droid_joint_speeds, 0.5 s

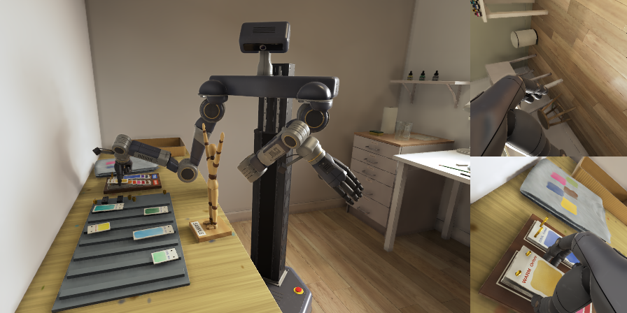R joints 64 27 -10 85 -33 -98 73, 236 -640 48, 3 -8 -100, -69 -72 4, 51, tips 15 13 124, 24 79 126, 6 80 126, -10 41 62, -21 39 56. L joints -70 46 82 135 -95 -93 -35, 200 341 185, -70 29 -65, -58 -76 29, 96, tips 15 12 123, 21 -106 124, 4 -106 125, -13 -107 122, -28 -104 102. Torso joints 518. Base. Camera 1119 432 533, -86 -44 -27, -46 89 1

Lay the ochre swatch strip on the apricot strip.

[0.00, -0.02, 0.00, -0.02, 0.00, 0.03, 0.02, 0.62, 0.000, -0.003, -0.001, 0.000, 0.000, 0.000, 0.000, 0.000, 0.000, 0.000, 0.000, 0.000, 0.000, 0.000, 0.000, 0.00, 0.00, 0.00, 0.00, 0.00, 0.00, 0.00, 0.00, 0.000, 0.000, 0.000, 0.000, 0.000, 0.000, 0.000, 0.000, 0.000, 0.000, 0.000, 0.000, 0.000, 0.000, 0.000, 0.000, 0.000, 0.000, 0.000]
